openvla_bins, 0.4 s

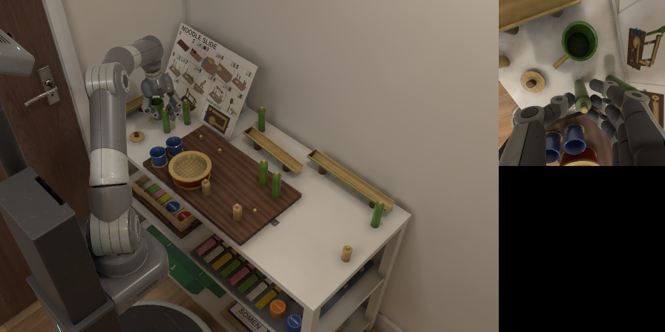R -314 -197 1985, 9 67 73, 92 -33 20, 25, tips 0 -24 175, 30 22 178, 0 24 178, -30 21 178. Base. Camera 1371, 0 -70 -71

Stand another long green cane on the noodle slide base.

128 128 128 128 128 128 14 128 139 125 128 123 126 128 122 126 128 123 126 128 128 128
